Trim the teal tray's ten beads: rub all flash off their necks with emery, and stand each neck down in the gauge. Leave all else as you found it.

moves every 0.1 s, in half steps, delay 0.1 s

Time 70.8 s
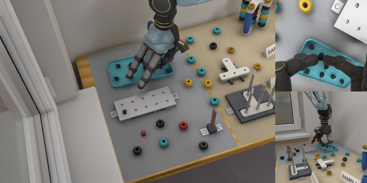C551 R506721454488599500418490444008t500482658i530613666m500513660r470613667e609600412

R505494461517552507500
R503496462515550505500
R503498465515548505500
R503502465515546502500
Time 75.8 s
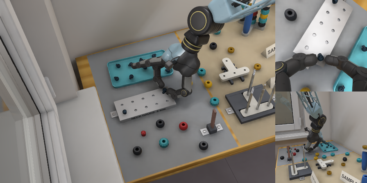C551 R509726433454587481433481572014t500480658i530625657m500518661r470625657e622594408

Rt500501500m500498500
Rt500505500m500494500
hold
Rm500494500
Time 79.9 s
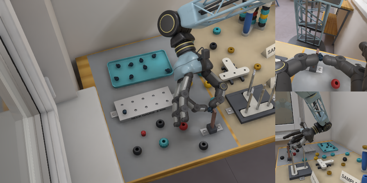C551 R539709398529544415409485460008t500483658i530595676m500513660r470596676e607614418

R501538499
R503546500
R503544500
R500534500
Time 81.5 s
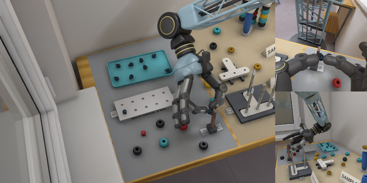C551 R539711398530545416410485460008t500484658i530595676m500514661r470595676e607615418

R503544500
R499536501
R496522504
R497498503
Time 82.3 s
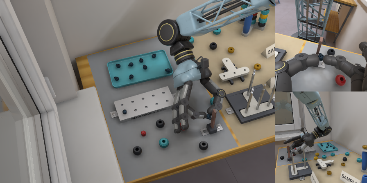C551 R539714399530546416410485460007t500484658i530595676m500514661r470595676e606616419

R500466503
R498482504
R497490503
hold
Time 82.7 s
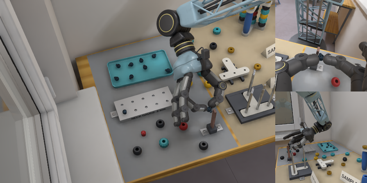C551 R539708399530546416410485460007t500484658i530595676m500514661r470595676e606613418

hold
hold
R503502500490506498500
R506504497483512496500e518538514
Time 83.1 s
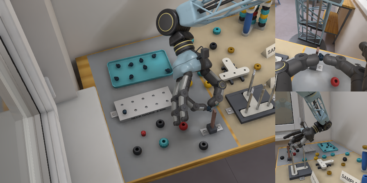C551 R538708399530545416410485460007t500484658i530595676m500514661r470595676e606613418

R507512496486510496500
R506518495
R503528497t500509494m500483490
R503540500
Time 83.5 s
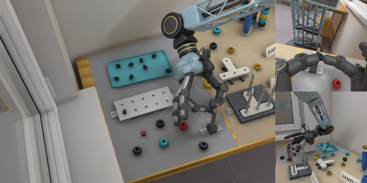C551 R539710398525537411407483467007t500484658i530595676m500514661r470595676e609620420

R503544500
R501542499
R499534501
R497522503
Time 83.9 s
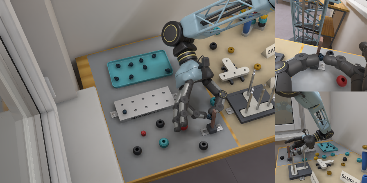C551 R539719399525537411407483467007t500484658i530595676m500514661r470595676e607626422

R497498503
R499476501
R500456500
R500446500
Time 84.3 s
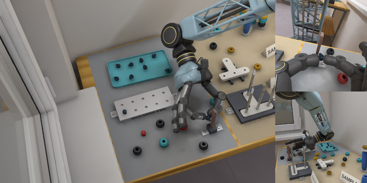C551 R539719399525537411407483467007t500484658i530595676m500514661r470595676e607625421

R501450499
R503464497
R504488499
R504510499
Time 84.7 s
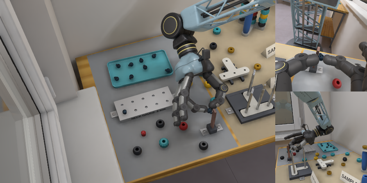C551 R539708399525538411407483466007t500484658i530595676m500514661r470595676e609618419

R503530500
R503540500
R503546500
R501544501e498536510
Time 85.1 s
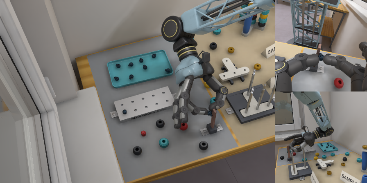C551 R539715399525537411407483467008t500484658i530595676m500514661r470595676e607623421

R499536501
R497522503
R499500501
R499476501
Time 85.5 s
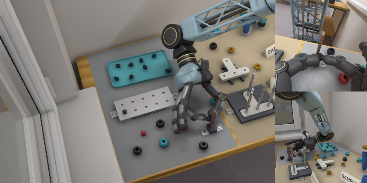C551 R539721399525537411407483467007t500484658i530595676m500514661r470595676e607627422

R500456500
R499446499
R501452499
R503466500
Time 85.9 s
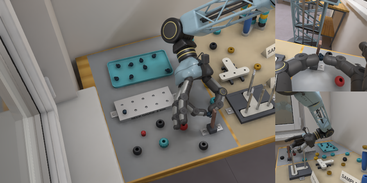C551 R539712399525538411407483466007t500484658i530595676m500514661r470595676e608620420

R504488499
R504510499
R504528499
R503540500
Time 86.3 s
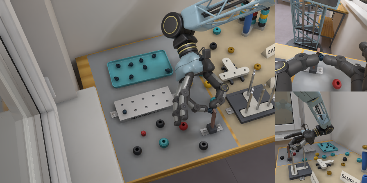C551 R539710399525538411407483467008t500484658i530595676m500514661r470595676e608620420

R503546500
R501546501
R500536503
R497522503
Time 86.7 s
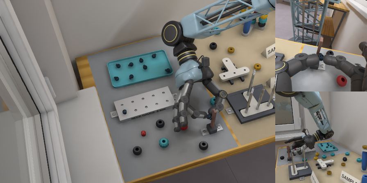C551 R539718399525537411407483467007t500484658i530595676m500514661r470595676e607625421

R499498501
R499476501
R500456500
R499448499
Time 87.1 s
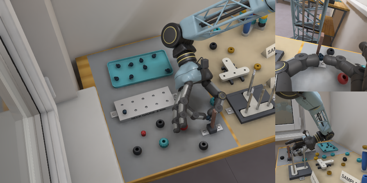C551 R539718399525537411407483467007t500484658i530595676m500514661r470595676e607623421

R499454499e510476493
R499466501
R498480504
R498490504
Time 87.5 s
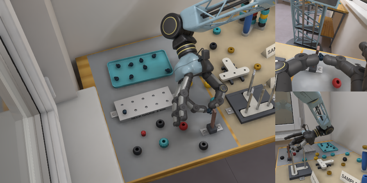C551 R539709399525538411407483466007t500484658i530595676m500514661r470595676e608619419

hold
R499500501
hold
hold
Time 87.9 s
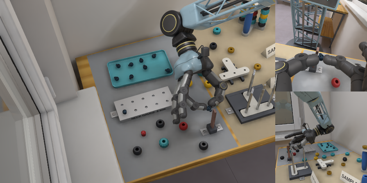C551 R538708400525538411407483466007t500484658i530595676m500514661r470595676e608619419

hold
R504500496497502503500
R507502493494506503500
R509508495
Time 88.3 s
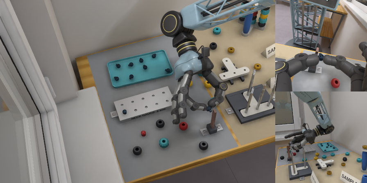C551 R539708399524537410407482468007t500484658i530595676m500514661r470595676e609619420

R506516497
R503530500
R503540500
R503544500
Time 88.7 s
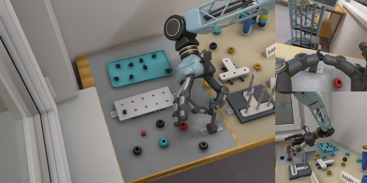C551 R539714399523535409407482469008t500484658i530595676m500514661r470595676e610623421

R503544500
R499536501
R497522503
R497498503
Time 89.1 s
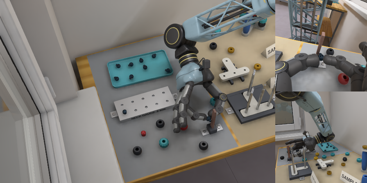C551 R539721399523535409407482470007t500484658i530595676m500514661r470595676e608628422

R499474501
R500456500
R501446499
R501452499
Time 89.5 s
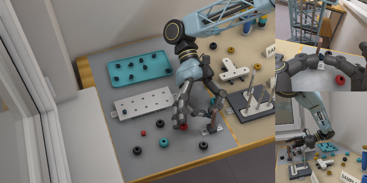C551 R539713399523536409407482469007t500484658i530595676m500514661r470595676e609622421

R501464499
R503488500
R504510499
R504530499t500509495m500482489
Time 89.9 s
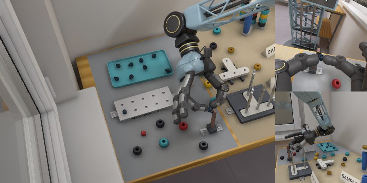C551 R539709399523536409407481469007t500484658i530595676m500514661r470595676e610619420

R503540500500500500500
R503546500
R503546500e501538510
R499536501e498530507
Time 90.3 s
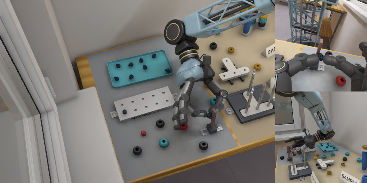C551 R539717399523535409407481470007t500484658i530595676m500514661r470595676e609624421

R497522503
R497498500
R500476500
R500456500
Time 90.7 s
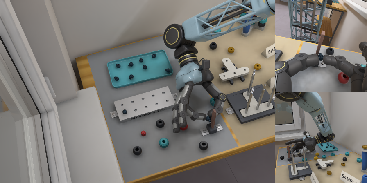C551 R539720399523535409407481470007t500483659i530595676m500514661r470595676e608628422

R500446500
R501452499
R501464499
R503488500
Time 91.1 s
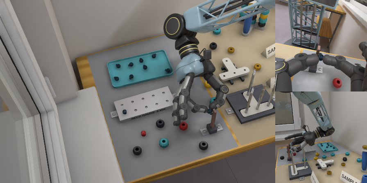C551 R539709399522536409407481469007t500483659i530595676m500514661r470595676e610620420

R504510499
R503530497
R503542500
R503546500
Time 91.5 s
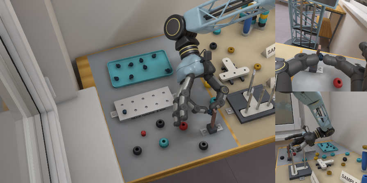C551 R539712399523536409407481469007t500483659i530595676m500514661r470595676e610621420

R501544499
R500536500
R499522501
R497498500
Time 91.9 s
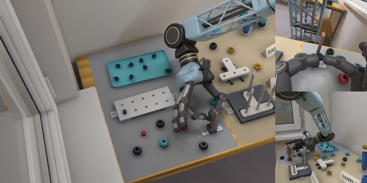C551 R539721399523535409407481470007t500483659i530595676m500514661r470595676e608627422

R497476500
R500456500
R500448500e515470492
R499454501t500510493m500484490
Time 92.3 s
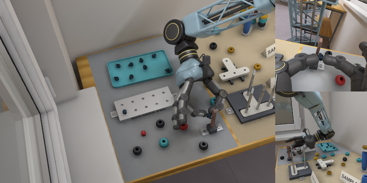C551 R539715399523536409407482469007t500483659i530595676m500514661r470595676e609624421

R499468501
R497480503
R497488503
hold
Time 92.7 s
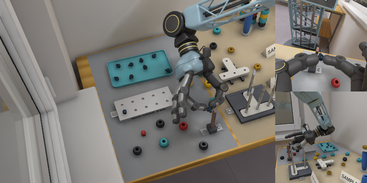C551 R539708399522536409407481469007t500483659i530595676m500514661r470595676e610620420

hold
hold
R498502507
R496502514500502500500
R506502513502514493500
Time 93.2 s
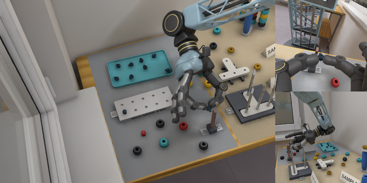C551 R538708401522536409407481470007t500483659i530595676m500514661r470595676e609621420

R519500509504530486500
R528498507504538483500
R527500506502540482500
R520498498501528486500
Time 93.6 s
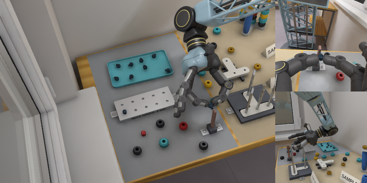C551 R542708402506536407401492490007t500483659i530595676m500514661r470595676e619615418

R513498491500516494500
R505498490
R502498496500502500500
hold
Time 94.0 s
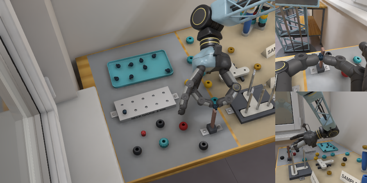C551 R544708401498536407400496501007t500483659i530595676m500514661r470595676e623613417

hold
R499500496503496500500
R498502491503494500500
R498506491
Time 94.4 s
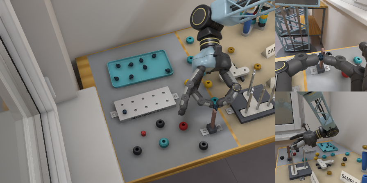C551 R543708400500537407400496499007t500483659i530595676m500514661r470595676e622612417

R499512496501498499500
R499518496
R497524497500500500500
R500530497m500485492
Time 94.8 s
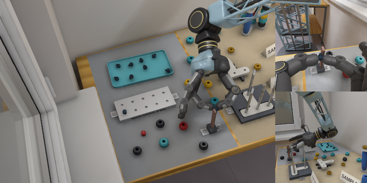C551 R543712400501538407400497498008t500483659i530595676m500513660r470595676e621614418

R501530499
R501524501
R501514504
R501498504
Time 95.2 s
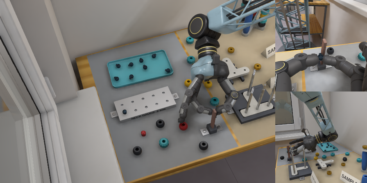C551 R543717400501537407400497498007t500483659i530595676m500513661r470595676e621617419

R501484501
R500470500
R500464500
R499468499
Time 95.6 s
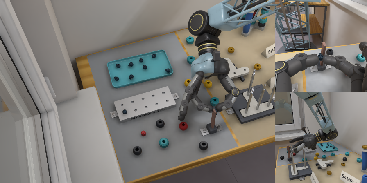C551 R544712400500538407400497498007t500483659i530595676m500513661r470595676e621615418

R500476497
R499492496
R499506496
R499520499
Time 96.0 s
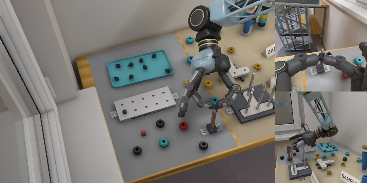C551 R543709400500538407400497498008t500483658i530595676m500513661r470595676e621612417

R500528497
R500530497
R500528497
R500524500
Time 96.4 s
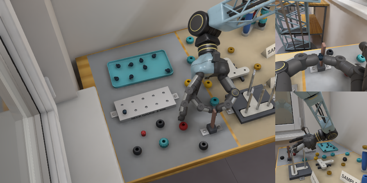C551 R543715400501537407400497498008t500483658i530595676m500513661r470595676e620616418

R501516504
R501500504
R501484501
R500470500
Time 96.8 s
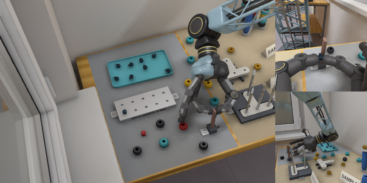C551 R544716400500537407400497498007t500483658i530595676m500513661r470595676e620617419

R500464500e512480492
R499466499
R500476497
R499492496
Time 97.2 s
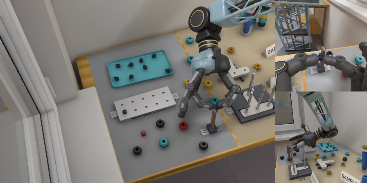C551 R544709400500538407400497498007t500483658i530595676m500513661r470595676e622613417

R499506496
R499518496
R497526497
R499530499
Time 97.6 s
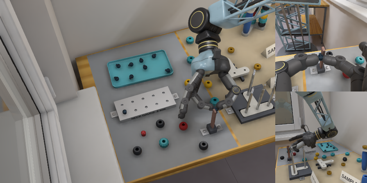C551 R544711400500538407400497498007t500483658i530595676m500513661r470595676e622613417

R499530499
R500524500
R501516504
R501500504
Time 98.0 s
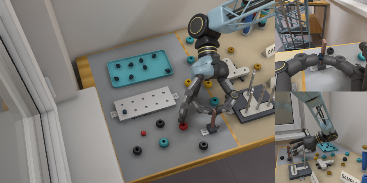C551 R543717400501537407400497498007t500483658i530595676m500513661r470595676e621618419

R501484501
R500470500
R500464500
R501470501
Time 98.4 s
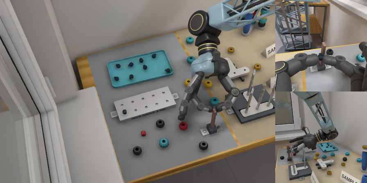C551 R543712400500538407400497498007t500483658i530595676m500513661r470595676e621615418

R501478501
R500486503
R500494503
R500498503
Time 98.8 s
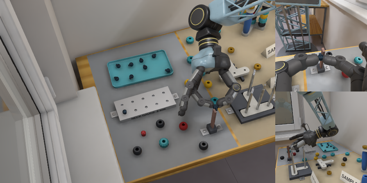C551 R544708401500538407400497498007t500483658i530595676m500513661r470595676e622612417

hold
hold
hold
R499500496
R498502491500502500500
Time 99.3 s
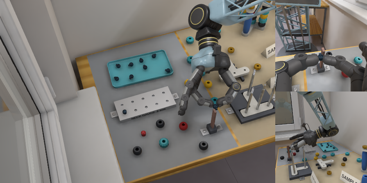C551 R544708401500538407400497498007t500483658i530595676m500513661r470595676e622612417

R498506491
R500512494
R500520497
R500526497
